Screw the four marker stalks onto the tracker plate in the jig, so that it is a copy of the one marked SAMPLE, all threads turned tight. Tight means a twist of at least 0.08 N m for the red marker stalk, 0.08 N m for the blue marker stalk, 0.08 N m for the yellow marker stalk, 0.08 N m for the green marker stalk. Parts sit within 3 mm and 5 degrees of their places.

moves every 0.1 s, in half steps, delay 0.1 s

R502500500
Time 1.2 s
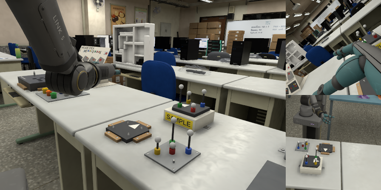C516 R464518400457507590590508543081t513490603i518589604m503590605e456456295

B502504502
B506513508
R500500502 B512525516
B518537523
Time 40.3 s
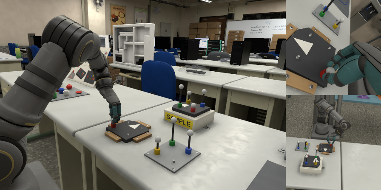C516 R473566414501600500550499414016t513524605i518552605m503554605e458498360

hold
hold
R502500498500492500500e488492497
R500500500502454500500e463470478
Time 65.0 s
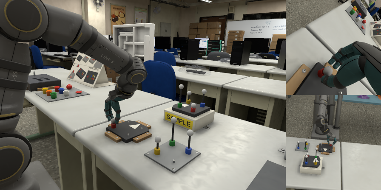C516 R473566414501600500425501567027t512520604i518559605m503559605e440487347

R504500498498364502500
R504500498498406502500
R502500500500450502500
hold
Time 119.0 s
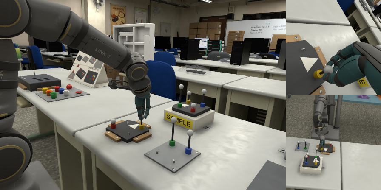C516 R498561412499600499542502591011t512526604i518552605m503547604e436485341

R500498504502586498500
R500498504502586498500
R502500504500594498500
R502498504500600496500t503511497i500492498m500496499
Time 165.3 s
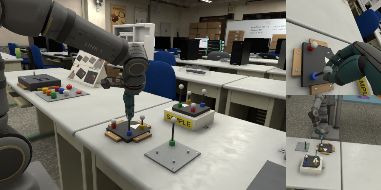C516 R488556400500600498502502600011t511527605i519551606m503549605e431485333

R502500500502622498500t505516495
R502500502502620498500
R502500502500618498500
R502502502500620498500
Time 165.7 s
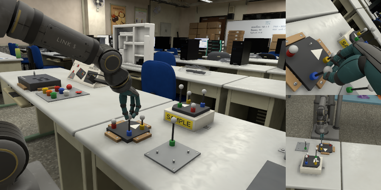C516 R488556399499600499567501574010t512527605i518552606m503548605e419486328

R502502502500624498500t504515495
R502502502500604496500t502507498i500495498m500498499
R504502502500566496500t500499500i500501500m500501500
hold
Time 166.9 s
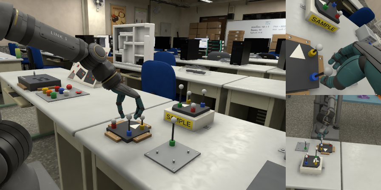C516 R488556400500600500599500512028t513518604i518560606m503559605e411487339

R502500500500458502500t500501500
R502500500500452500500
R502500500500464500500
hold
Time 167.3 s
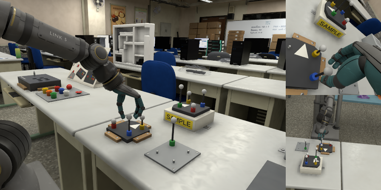C516 R488556400500600500595500531027t513519605i518560606m504559605e411487336

hold
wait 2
R502502500t500503500i500497500m500498501
R502504498t500506499i500495499m500499500
Rt500502500i500496500
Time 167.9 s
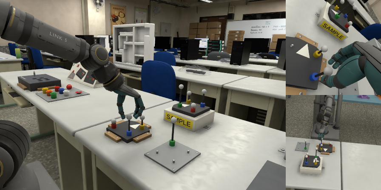C516 R488556400500600500593500536027t513520605i518559606m504559605e411487335

Rt500505500i500494500m500495500
Ri500495500
Rt500504500i500494500
Rt500499500i500494500m500495500
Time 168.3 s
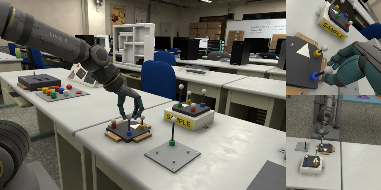C516 R488556400500600500593500535017t513524605i518553606m504555605e411487335

Ri500499500m500495500
Rm500495500
R500500500i500500499m500495500
Rm500495500
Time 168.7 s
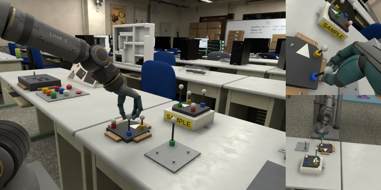C516 R488556400500600500594500535015t513523605i518551606m504549605e411487335

Rt500503499i500497499m500499499
Rt501512497i499491498m500497498
Rt501519494i499488496m500496497
Rt501519494m500495497
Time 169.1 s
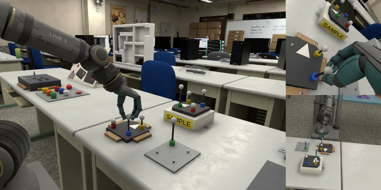C516 R488556400500600500594500535013t513523604i518550605m504547605e411487335

R502498500500506500500i500488495m500494497
R502498500500542500500t502517495
R502500500500582500500
R502500500500610500500m501495498e529498561
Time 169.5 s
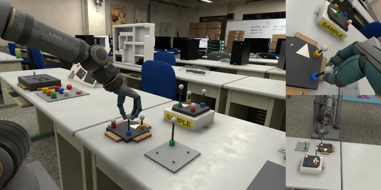C516 R488556400500600500595500530010t512525604i519549605m503547605e411487336

R502502500498618498500t504520493i498488495
R502498500500588498500t505522492i498486494m501494497e579490529
R502496500502550498500t506524491i498485494m500493497
R502496500502520498500m500492496
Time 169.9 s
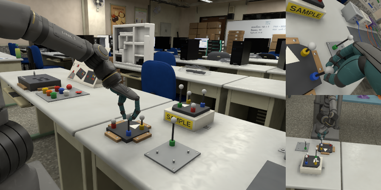C516 R488557400499600499595501470009t510526604i519548605m504547605e419486344

Rt508521492i497487494
Rt508515495i496489495m501495498
Ri496488495
Rt509517495
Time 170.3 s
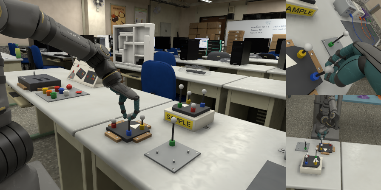C516 R488556400500600500593500462008t509527604i520548605m503547605e422485344

R502500500500504500500t509520492i497485493m500493496
R502500500500512502500t509523491i497483492m500492496
R500500500500522502500e591498476
R502498500500532500500m501493497e631506470
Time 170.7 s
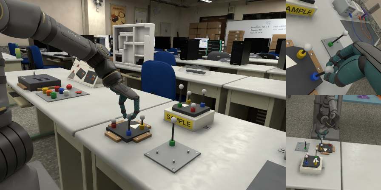C516 R488556400500600500592500460008t510527604i518549605m503546605e424485344

R502498500500538500500
R504500500500542500500
R502502500498536500500
R502502500498524500500t511523491
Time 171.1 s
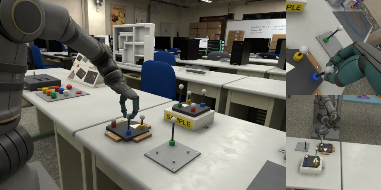C516 R488556400500600500582501443008t510527604i518549605m503546605e443487340

hold
hold
R502500500500502500500
Rt512523490
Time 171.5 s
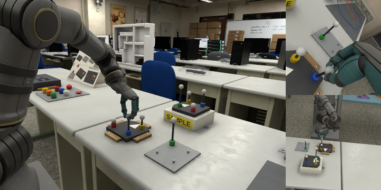C516 R488556400500600500576500435008t509527604i518548605m503546605e448488342

hold
R502500500500508500500
R502500500500516500500t513523490
R502500500500516500500
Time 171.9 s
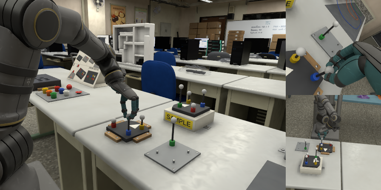C516 R488556400500600500575500434008t510527604i518548605m503546605e448488342

hold
hold
hold
R502500500500502500500t511519493i498486494m500495497
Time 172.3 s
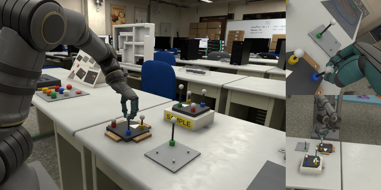C516 R488556400500600500571500429008t510527604i518548605m503546605e450489343

Rt505507498i499495498m500498499
Rt500499500i500501500m500501500
Ri501501500
Rt501499500i500502500m500502500
R502500500t501498500i500502500m500502500
Rt501495500i500505500m500506500
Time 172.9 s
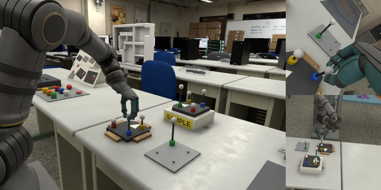C516 R488556400500600500570500429013t509524604i519551605m503548605e450489343

Rt502493500i500509499m500512499
Rt502496500m501512499
Ri499504500m501506500
Rt502501501
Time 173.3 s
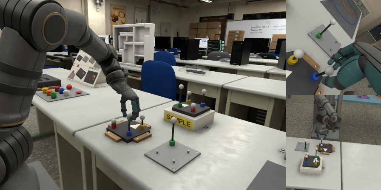C516 R488556400500600500570500429027t511519604i518558605m503558605e450489343

hold
Rm500499500
hold
hold
R506470498502478502500e465486483
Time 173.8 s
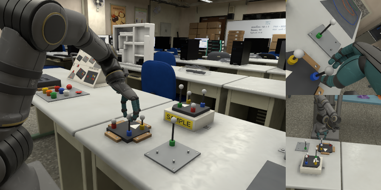C516 R488556400500600500570500429027t513520605i518559605m504560605e450489343

R510444496502458502500e407472478
R516440491500444500500e338470501
R522456493498440500500e317488528
R530468495498442498500e347504530
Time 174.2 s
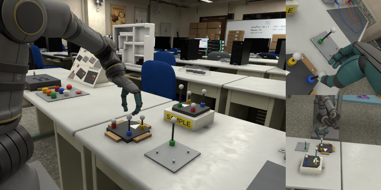C516 R489550399499600501582501442027t513520605i518559605m504560605e438486341

R534470493500442498500e397510514
R544468488502432498500
R559470481502410500500
R575476477502390500500
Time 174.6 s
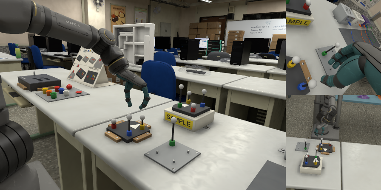C516 R494545398499600500596501474027t513520605i518559605m504560605e417486344

R585484472502382498500
R587492470502382496500
R589498470500384496500
R587502472500386496500
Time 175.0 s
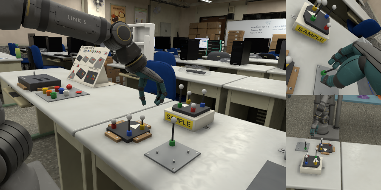C516 R506542394498600500593501537027t513520605i517559605m504560605e420485337

R581514475500390498500
R569522479502400498500
R547522486504428498500
hold
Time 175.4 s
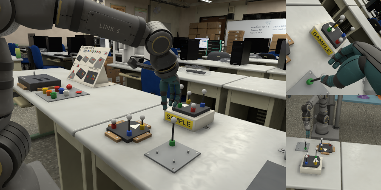C516 R520543389499600499554501584027t513520605i518559605m504560605e437485337

R510506498502484498500
hold
hold
hold
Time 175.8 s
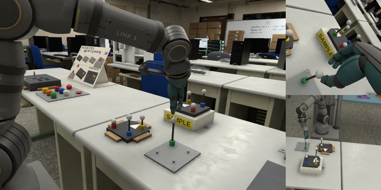C516 R523545389500600501539500592027t513520605i518559605m504560605e442486338

R500516502
R498530502498500500500
R500540502
R500538500t500502499i500498500m500498500
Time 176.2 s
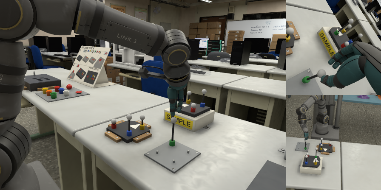C516 R523548389500600500538500592027t513520605i518559605m504560605e443486338

R500530500t500505499m500499500
R500520500t500501500m500498500
Rt500503500i500499500m499500500
Rt500499500m500499500
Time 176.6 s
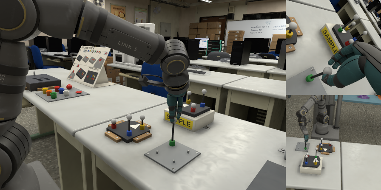C516 R523553389500600500538500592023t513522604i517557605m504558605e444487338

Rt500499500
Rt500502500i500498500m500498500
R502500500t500504500i500495500m500496500
Rm500496500
Rt500504500i500495500m500495500
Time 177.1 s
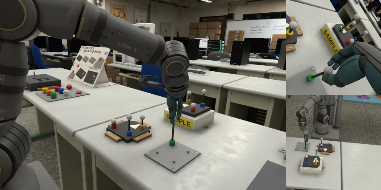C516 R523553389500600500538500592018t513525604i517554605m503555605e444487338

Rt500499500i500499500m500495500
Rm500495500
Rm500495500
Rt500504499i500497499m500501500
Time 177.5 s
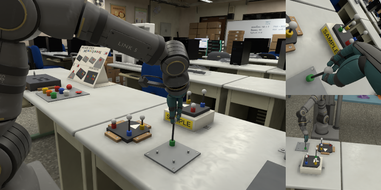C516 R523553389500600500538500592015t513524605i518553605m503550605e444487338

Rt500507498i500496499m500501499
R500494500
R500486500t500505499m500499499
R500472500
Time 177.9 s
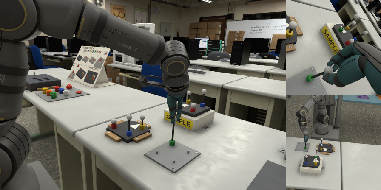C516 R523553389500600500538500592014t513526604i518552605m503551605e444487338

R500466500
R500472500
R502484500
hold
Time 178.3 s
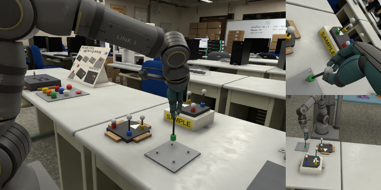C516 R523548389500600500538500592014t513525604i518552605m503551605e443486338

hold
hold
R490462508500470500500
R477428521500438500500
R454410544500406500500
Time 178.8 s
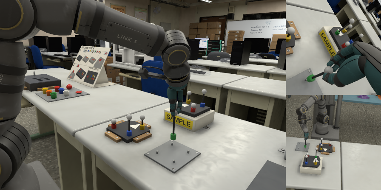C516 R522546389500600500535500594014t513525604i518552605m503551605e443486338

R431420565500388502500
R411442582500378502500
R400466590502372502500
R394486597502372502500
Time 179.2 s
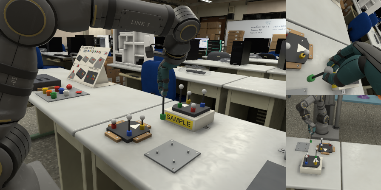C516 R513533398500600499478501598014t513525604i518552605m503551605e450489341

R394502597500372502500
R400526592500374502500
R409548582500378502500
R433566561500396502500
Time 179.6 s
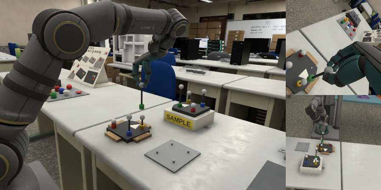C516 R495533414501600499418501557014t513525604i518552605m503551605e460496351

R456568538500418502500
R479550519502450502500
hold
R498508502500492500500
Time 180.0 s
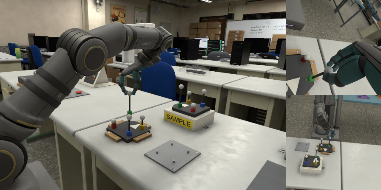C516 R486543423500600500400500509014t513525604i518552605m503551605e465504362

hold
hold
R500500500500500500500
R500506500
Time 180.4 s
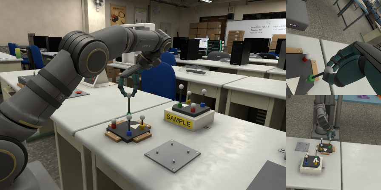C516 R486544423500600500400500506014t513525604i518552605m503551605e465505363

R500516498
R500522498t502504499m500499500
R500522498
R500518500
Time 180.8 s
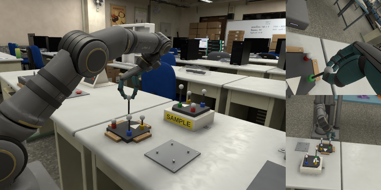C516 R486547423500600500400500505014t513525604i518552605m503551605e465504363

R500512500
R500508500
R500506500
R500506500t499504499
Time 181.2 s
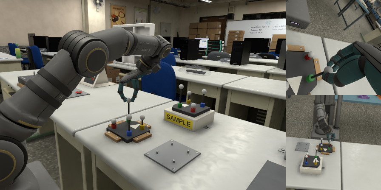C516 R486549423500600500400500505014t514525604i518552605m503551605e465504362

hold
hold
hold
hold
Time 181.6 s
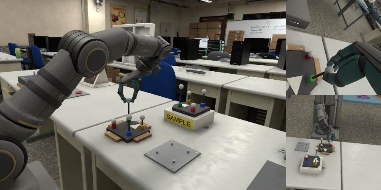C516 R486550423500600500400500505013t513526604i518552605m503551605e465504362

hold
R502494500
R502492500
R500492500
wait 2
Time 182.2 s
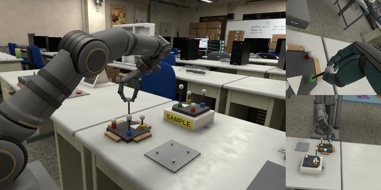C516 R486549423500600500400500506013t513525604i518552605m503551605e465504363

hold
R498500498
hold
R498502498
R498504498
